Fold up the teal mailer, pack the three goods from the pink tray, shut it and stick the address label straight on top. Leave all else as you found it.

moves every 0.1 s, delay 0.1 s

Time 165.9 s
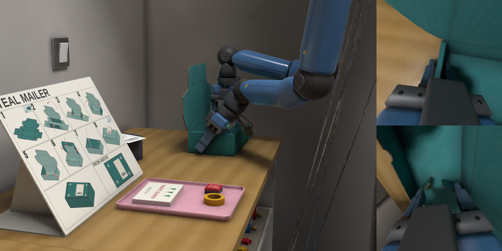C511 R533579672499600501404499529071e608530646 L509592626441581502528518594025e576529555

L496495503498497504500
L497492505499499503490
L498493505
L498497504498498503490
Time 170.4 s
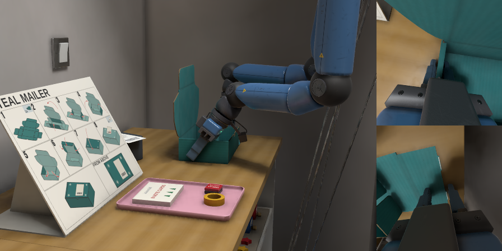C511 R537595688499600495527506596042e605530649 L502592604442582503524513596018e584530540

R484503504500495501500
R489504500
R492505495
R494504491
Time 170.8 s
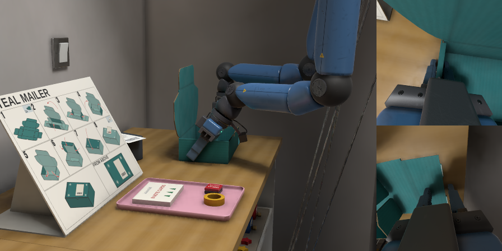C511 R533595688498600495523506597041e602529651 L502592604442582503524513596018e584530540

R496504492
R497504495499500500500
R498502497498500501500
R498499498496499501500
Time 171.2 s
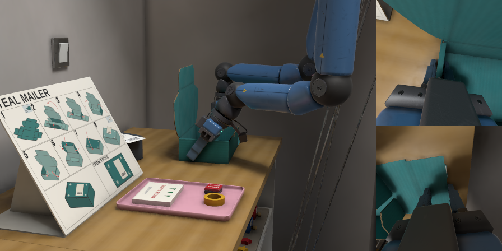C511 R532595687498600494523506597043e602529651 L502592604442581503524513596018e584530540

R498494498490500502500
R498487497484500504500
R498481495481500505500
R497478491481500505500
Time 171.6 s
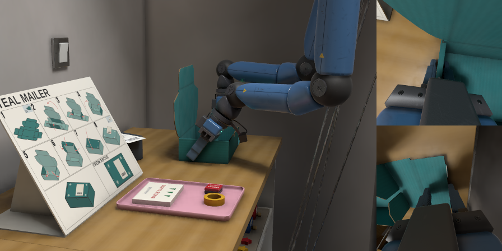C511 R532590686493597475522526594043e600529654 L502592603442581503524513596018e584530540

R496477486483499504500
R495478481485499503500
R494482476488499503500
R493488473490500502500
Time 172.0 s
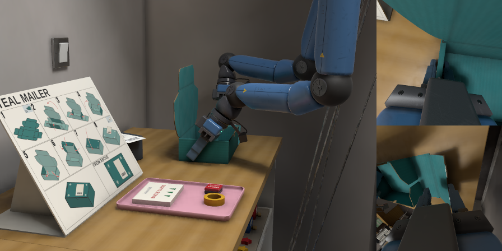C511 R531580681489589457520545587043e599528656 L502592603442581503524513596018e584530540

R493495470
R492502469
R492509469
R493513475
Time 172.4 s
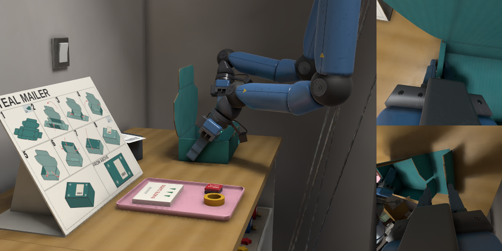C511 R528577670489587453520549585040e600529653 L502592603442581503524513596018e584530540

R497507499499500502500
R500491526500500503500
R502491540502500503500
R501499544503501503500
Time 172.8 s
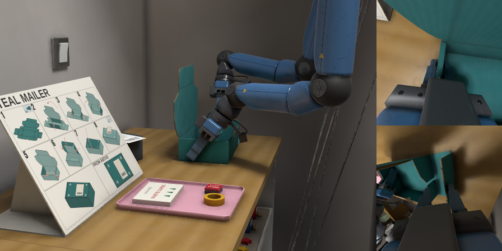C511 R528577677486587453519548585042e599528655 L502592603442581503524513596018e584530540

R500504545503501503500
R499506545504501503500
R498510543505501503500
R497516538506501503500
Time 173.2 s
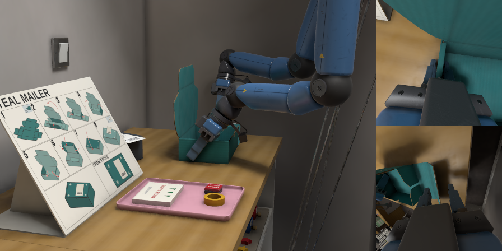C511 R528579696481589458518545588042e595526664 L502592603442581503524513596018e584530540

R494527523508502503500
R491535509509502503500
R493525501506501502500
R497509499
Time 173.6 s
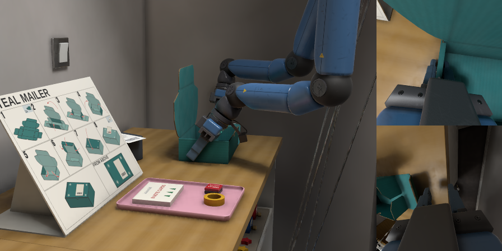C511 R526591703477592468518537591042e594526665 L502592603442581503524513596018e584530540

R499501500501500500500
hold
R498501497502500500500
R492502484507501499500
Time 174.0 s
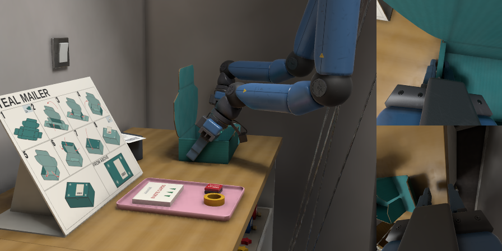C511 R525591702476592470518535592042e594526664 L502592603442581503524513596018e584530540

R486502470512501498500
R486505462513501498500
R489507462509501500500
R493500473499500504500
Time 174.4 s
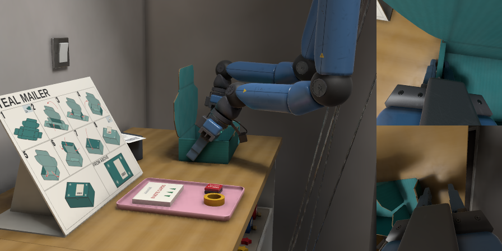C511 R520593688478596486520519596042e600529653 L502592603442581503524513596018e584530540

R496489486490499507500
R495482486486499508500
R494478479485499508500
R491474467485498506500
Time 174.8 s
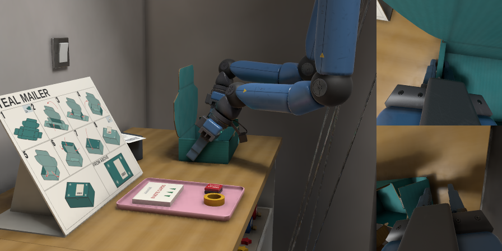C511 R519585681468590470516536592041e602529652 L502592603442581503524513596018e584530540

R489474458486498504500
R490483458491499502500
R491493463
R492501468499500502500
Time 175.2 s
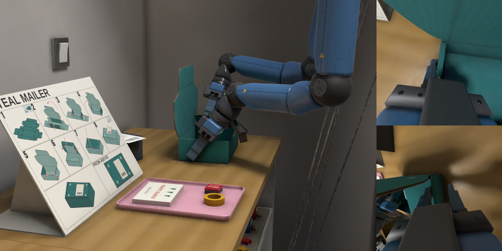C511 R515577664465584459513548587042e605530649 L502592603442581503524513596018e584530540

R493506473501501504500
R495510481507502505500
R497512492513504505500
R499513499516505506500
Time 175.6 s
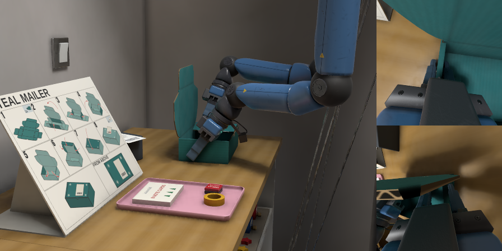C511 R513580656458585469513540591042e612530645 L502592603442581503524513596018e584530540

R500514502517505506500
R500514505518505506500
R500512507518505505500
R501511507518505504500
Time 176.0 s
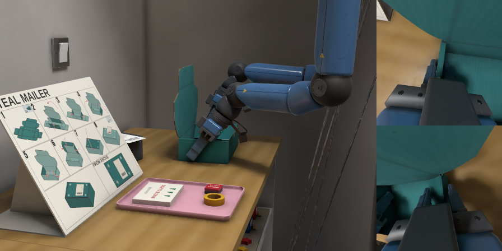C511 R513585657449586495518516597042e621530642 L502592603442581503524513596018e584530540

R501510508518505504471
R501509507517505503500
R501507506516505502500
R500506505511503500500
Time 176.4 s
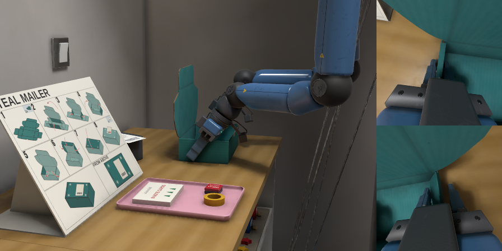C511 R514588659445581520525493597032e625530643 L502592603442581503524513596018e584530540

R499503505507502499500
hold
hold
hold
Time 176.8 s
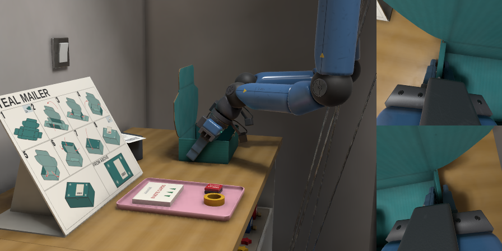C511 R514589660445580524525489596019e625530643 L502592603442581504524513596018e584530540

R498501502502502499494
hold
hold
hold
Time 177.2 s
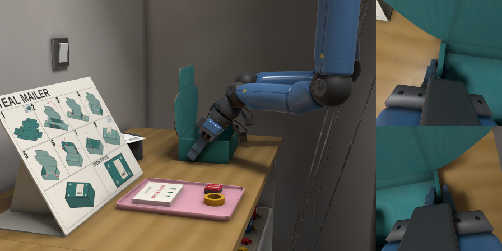C511 R515589660445580524525488596018e625530643 L502592603442581504524513596018e584530540

R498501501
hold
R498501501502501500492
R498502501504502499500
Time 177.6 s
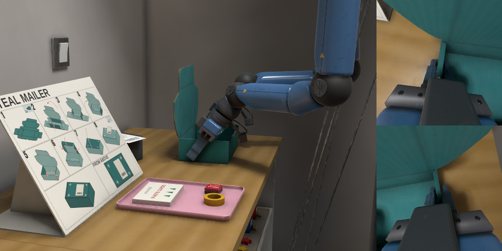C511 R515589660445580523524489596016e625529643 L502592603442581504524513596018e584530540

R498502501508504499500
hold
R498504500
R498507500504503499500
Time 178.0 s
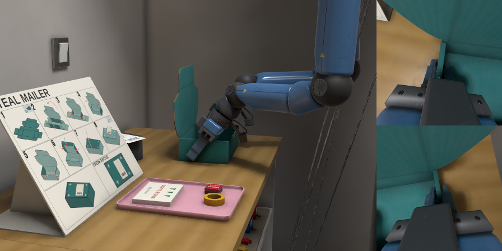C511 R515589660446580527525485596017e625530644 L502592603442581504524513596018e584530540

R498511501
R499516502
R500520504
R500523505
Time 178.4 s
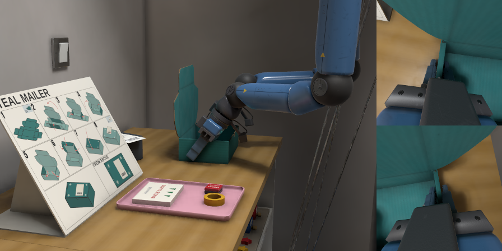C511 R515589660445579526524485596017e625529644 L502592603442581504524513596018e584530540

R501525505504504498510
R501526506
R502526507504504497500
R501524508
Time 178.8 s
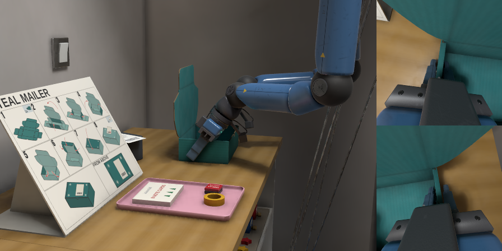C511 R515592661446580527525484596027e624530644 L502592603442581504524513596018e584530540

R500518507
R499519507502502500491
hold
hold
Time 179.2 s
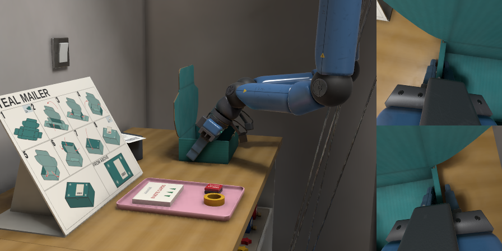C511 R515592661447580528526484595028e624530644 L502592603442581504524513596018e583530540

hold
R500518507503502501500
hold
hold
R499514502502501501492 L498509499497500502500
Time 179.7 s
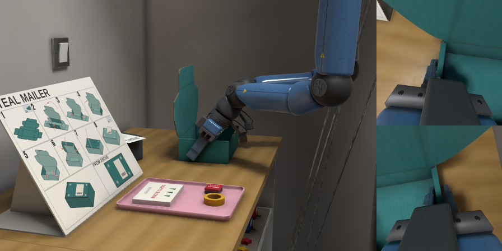C511 R515592661448580528526484595021e623530644 L502592603442581504524513596018e584530540

R498511499501500500490 L498509501497499501492
R498510498501501500490
R497508498 L497508500
R492502491 L490502494496500501500
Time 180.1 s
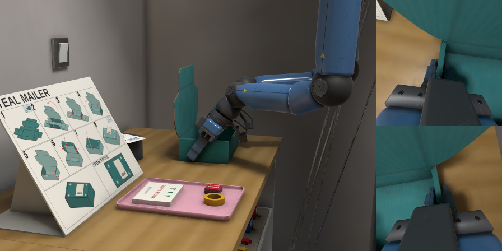C511 R515592660448581526525486596019e624530644 L502592604442582504524512596018e584530540

R485495482504503500500 L481495485496501501500
R475491473504503500500 L471491476496502501500
R471490465504504499500 L466491469496502501500
R470493462504504499500 L465494465495503502504
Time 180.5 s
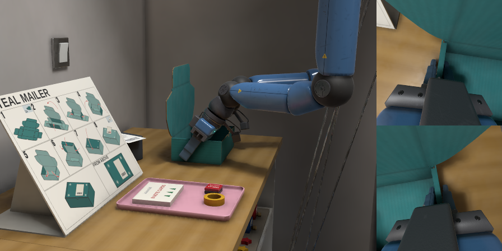C511 R508590652448581527528487595019e615530644 L492590595443582506526511596017e585530539

R472497464504504499500 L467497467495503502500
R483503478 L479503480
R493507492 L492508494
R499508499 L499508500
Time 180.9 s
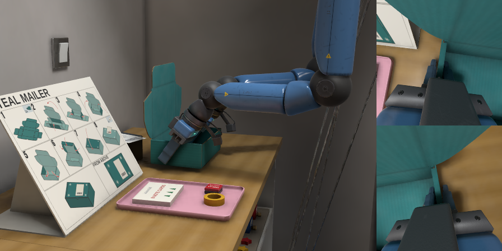C511 R499591640448581529532487594018e606530642 L481591584443582509530511595017e584530540

R500506500504501498511 L500505501495499502513
R500504499 L500504501
hold
R499499500 L500500499
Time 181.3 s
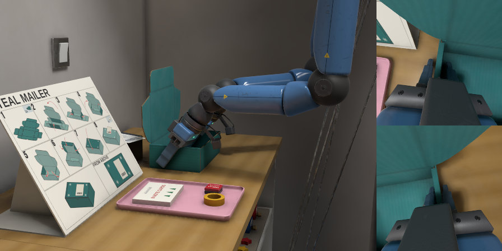C511 R499592640449581529532487594019e604530642 L481592585442581506530515594030e582530541

R500492500504501500500 L500492499
R503476498 L503475499
R507461497 L508459499
R512456498500498498500 L511453499
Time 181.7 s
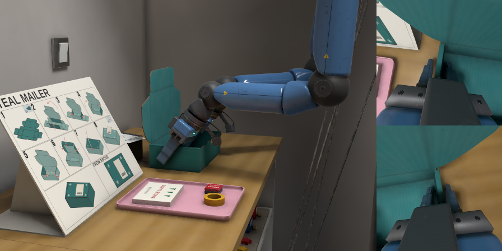C511 R499585639449580532532483593029e607530642 L482585584442581505530516594030e585530539

R515459500500494495496 L511456496499502499540
R520476508500486489500 L510474481495513496540
R524492515499478483500 L509494465491524492540
R526501519499474480500 L506504458489529490540
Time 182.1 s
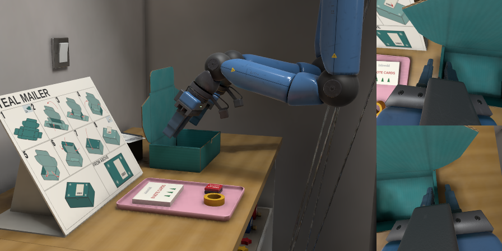C511 R507571641455586524515481597025e612530643 L487570578446584508543519588030e590530537

R527503519499473480500 L502505457489531490540
R527504519498473480500 L499508457489531491540
R525503518499475481500 L495509458488531491540
R515501511500485488500 L492510458488531490540
